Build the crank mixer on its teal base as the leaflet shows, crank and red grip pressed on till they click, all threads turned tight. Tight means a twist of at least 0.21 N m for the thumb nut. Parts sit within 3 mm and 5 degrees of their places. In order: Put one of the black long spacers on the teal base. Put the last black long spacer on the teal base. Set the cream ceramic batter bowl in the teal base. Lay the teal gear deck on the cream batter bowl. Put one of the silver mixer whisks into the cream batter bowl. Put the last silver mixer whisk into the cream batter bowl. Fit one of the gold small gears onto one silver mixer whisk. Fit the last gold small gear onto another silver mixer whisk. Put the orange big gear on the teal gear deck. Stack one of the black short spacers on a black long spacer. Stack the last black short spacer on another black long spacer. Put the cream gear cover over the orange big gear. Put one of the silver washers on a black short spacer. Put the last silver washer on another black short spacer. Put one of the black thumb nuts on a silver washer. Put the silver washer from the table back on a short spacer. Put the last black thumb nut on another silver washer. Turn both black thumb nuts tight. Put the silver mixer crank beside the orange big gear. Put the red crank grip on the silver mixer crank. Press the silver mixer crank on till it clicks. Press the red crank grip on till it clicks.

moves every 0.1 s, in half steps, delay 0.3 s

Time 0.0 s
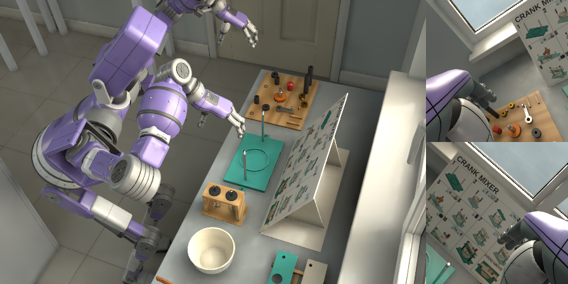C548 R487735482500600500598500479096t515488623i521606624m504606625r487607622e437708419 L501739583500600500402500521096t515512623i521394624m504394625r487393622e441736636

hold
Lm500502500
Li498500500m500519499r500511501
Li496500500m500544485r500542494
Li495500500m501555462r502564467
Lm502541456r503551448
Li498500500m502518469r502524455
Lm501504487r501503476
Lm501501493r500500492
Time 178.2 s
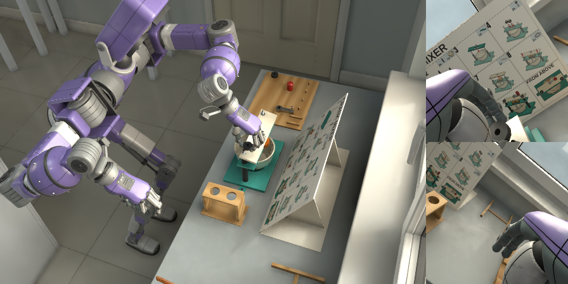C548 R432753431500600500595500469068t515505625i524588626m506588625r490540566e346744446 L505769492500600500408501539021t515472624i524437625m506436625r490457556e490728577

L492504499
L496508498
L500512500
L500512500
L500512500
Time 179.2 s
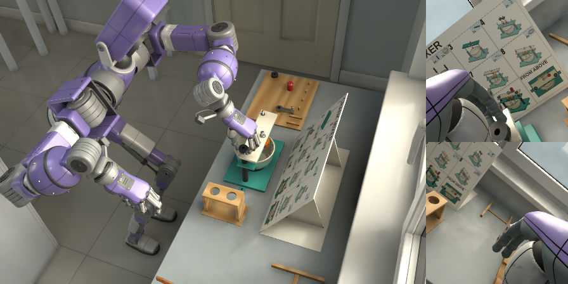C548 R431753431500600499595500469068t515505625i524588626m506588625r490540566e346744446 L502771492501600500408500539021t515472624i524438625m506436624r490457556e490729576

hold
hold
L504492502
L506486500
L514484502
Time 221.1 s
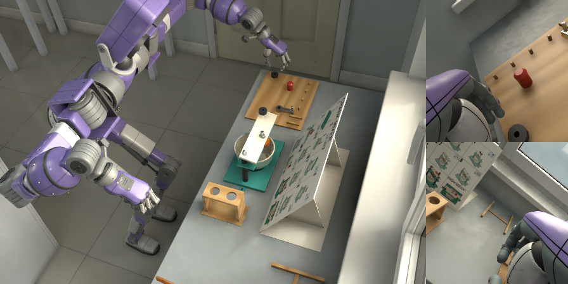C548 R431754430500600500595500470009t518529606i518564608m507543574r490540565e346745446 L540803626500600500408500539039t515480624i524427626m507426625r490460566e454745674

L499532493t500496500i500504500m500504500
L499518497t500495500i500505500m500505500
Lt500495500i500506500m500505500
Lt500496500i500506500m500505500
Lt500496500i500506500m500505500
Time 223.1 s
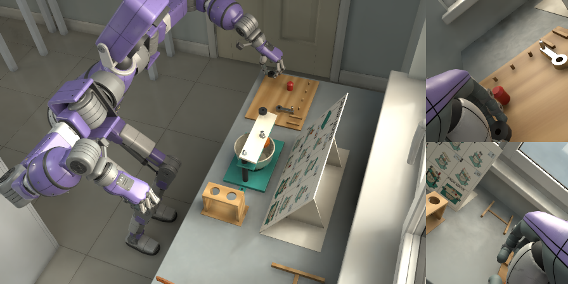C548 R431754431500600500595500470009t518529606i518564608m507543574r490540565e346745446 L533801611500600500408500539021t515472624i524437625m507435625r490460558e456746673

L455466404e553494461
L453470403r499499499
L454466401
L454466401
L454466401e567490421
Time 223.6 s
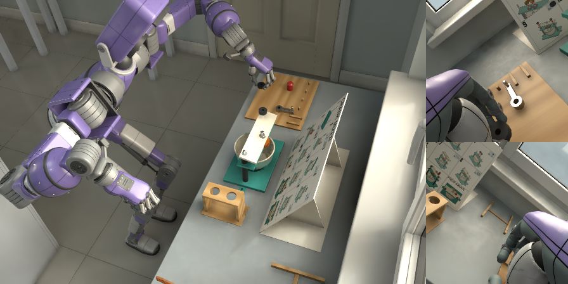C548 R431754430500600500595500470009t518529606i518564608m507543574r490540566e346746446 L521792586500600500408500538021t515472624i524437625m506436625r490458556e467745666

Re497494501 L456466402e565482416
L458466403e559478403
L458468401e554480395
L464468397e547480390
L472468395e538478386
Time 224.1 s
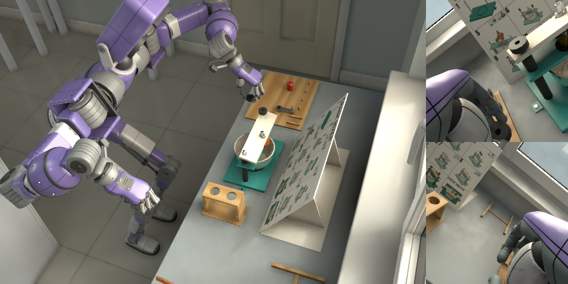C548 R431754431500600500595500470009t518529606i518564608m507543574r490540565e346745446 L510783560500600500408500539021t515472624i524437625m506436625r489458556e484743648

L482466395e527474388
L487468393e517474386
L496470394e507476388
L502470395e499478396
L508470395e492480399
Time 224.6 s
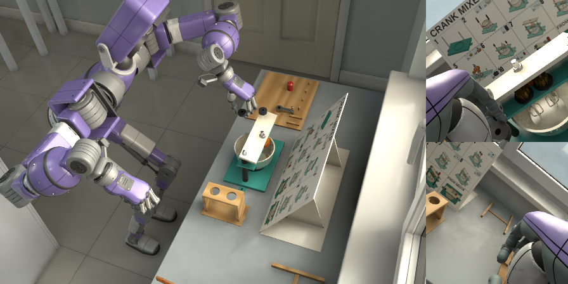C548 R431753431500600500595500470009t518529606i518564608m507543574r490540565e346745446 L502774533500600500408500538021t515472624i524437625m506436625r489458556e495737619

L512472392e486482397
L515472396e477478404
L513480404
L510502433
L508524464t501480494r500499500
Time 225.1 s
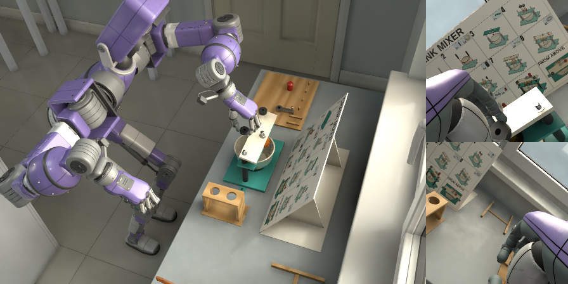C548 R431754430500600500595500470009t518529606i518564608m507543574r490540565e346745446 L504767505500600501408499538021t515472624i524437625m506436625r489458556e494731591

L506522490
L501508498
hold
hold
hold
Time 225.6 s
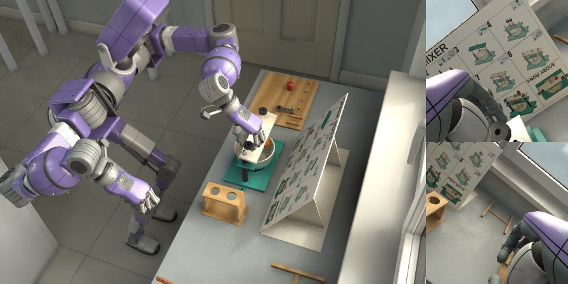C548 R431754431500600500595500470009t518529606i518564608m507543574r490540565e346745446 L506768493500600500408500539021t515472624i524437625m506436625r489457556e491731577

L496502498
L492502499
L488502497
L488502497
L488502497
L490504498
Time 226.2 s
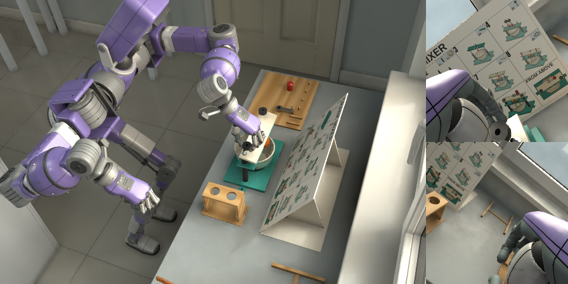C548 R431754430500600500595500470009t518529606i518564608m507543574r490540565e346745446 L504769492500600500408500539021t514472624i524437625m506436625r489457556e491731577

L494506498
L498510499
L500512500
L500512500
L500510500
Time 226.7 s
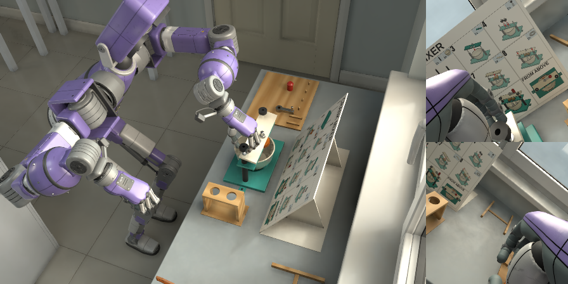C548 R431754430500600500595500470009t518529606i518564608m507543574r490540565e346745446 L502770492500600500408500539021t514472624i524437625m506436625r489457556e490732576

L500512500
L500510500
L500506500
hold
hold
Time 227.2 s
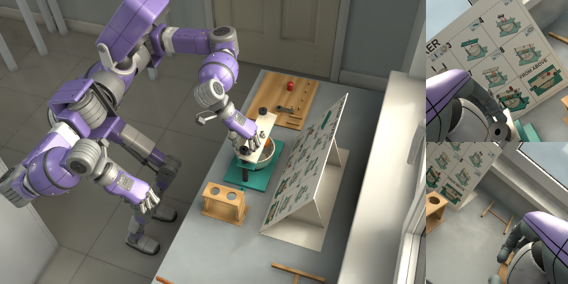C548 R431754430500600500595500470009t518529606i518564608m507543574r490540565e346745446 L502773492500600500408500539020t514472624i524437625m506435625r489457556e491734576

Ri500501500
Rt500496506i499506508m499500507
Rt500483515i500520516m498508527
Rt501469517i504533516m498533546
Rt498466510i505532507m500556542
Rt498475502i505517501m500547523
Rt497487499i504508499m502531504
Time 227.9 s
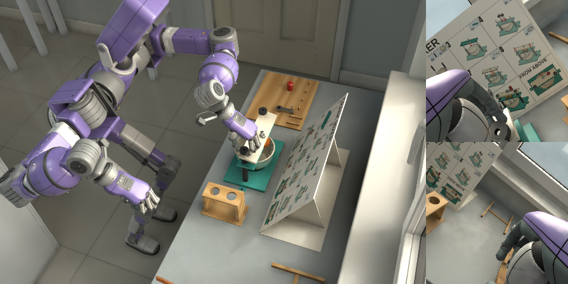C548 R431754430500600500595500470028t518519617i517578621m506546592r490540565e346745446 L502773492500600500408500539020t514472624i524437625m506435625r489457556e491734576

Rm501515499
Rm501509500
Lt503481494i498510496
Lt502487497i499507498m500506498
Ri500502499 Lt500497500i500502500m500502500
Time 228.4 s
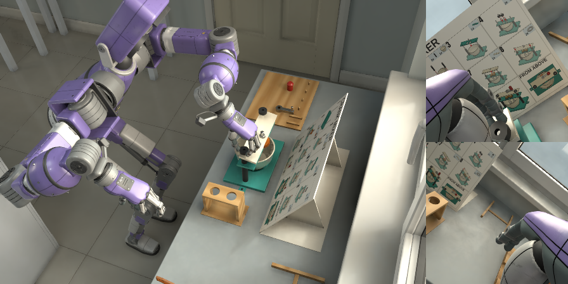C548 R431754430500600500595500470096t515488623i524604625m506604625r490540565e346745446 L502773492500600500408500539020t514472624i524437625m506435625r489457556e491734576

Lt500501500i500499500m500499500
Lt500501500i500499500m500499500
Lt500502500i500498500m500498500
Lt500502500i500498500m500498500
Lt500505500i500493500m500495500r500501502
Lt500503500r500501505
hold
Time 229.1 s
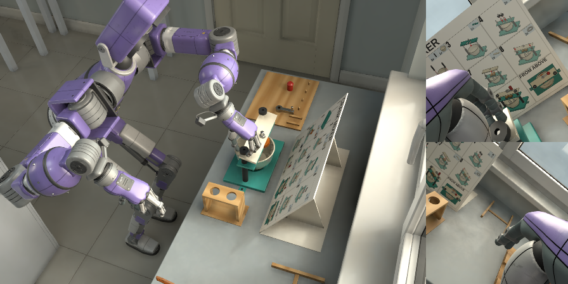C548 R431754430500600500595500470096t515488623i524602626m506607626r490540565e346745446 L502773492500600500408500539025t514474624i524435626m506433626r489457556e491734576

Li500499500r500501505
R505500504500498500500t500509502i500499500m500496500 L501494503t501503500i500498500m500498500r501501505
R521502517500490500500t500514502i500493500m500490500 L502472505i500497500r501501504
R540506534500482500500t500515501i500492500m500488500 L510456519498498499500r500501503
R559508550500474500500t500511500i500494499m500489500 L524462553500494500500r500501502e513480548
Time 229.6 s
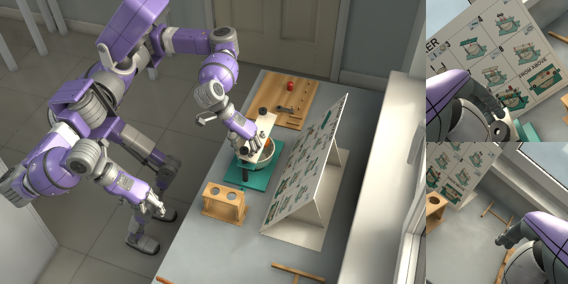C548 R431754430500600500595500470096t515488623i524602626m506607626r490540565e346745446 L502773492500600500408500539034t514477624i524428626m506428626r489458561e491734576

R574508563500466500500t500509500i500493499m500488500 L535476583500490500500t500501500e521486576
R581508566500464500500t500511500i500491500m500488500 L542486599500488500500e521492591
R581510566500464500500t500512500i500490500m500488500 L543490600500488500500
R581512566500464500500t500510500i500490500m500488500 L543492602502488501500
R580510568501464498500t500502500i500490500m500495500 L543492602502488501500
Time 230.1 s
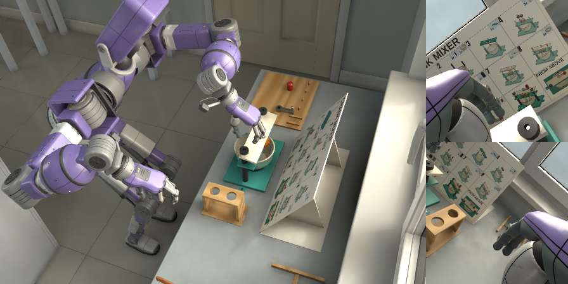C548 R443755440500600500599500488070t515506625i523591626m506591626r490540565e354742442 L506766502501600500406501535039t515480624i524425626m506426626r490460566e493730585

R580510568501464498500t500502500i500495500m500495500 L543492602502490501500
R581510566500464500500t500500499i500499499m500498499e585482494 L537498589501490503500e493504581
R581510566500464500500t500506499i500498499m500495499r500501499e589478500 L524518557
R581508566501464498500t500501500i500498500m500499500r500500501 L512530529500496500500
R579508565501464498500t500503500i500497500m500499500r499500500 L505522509
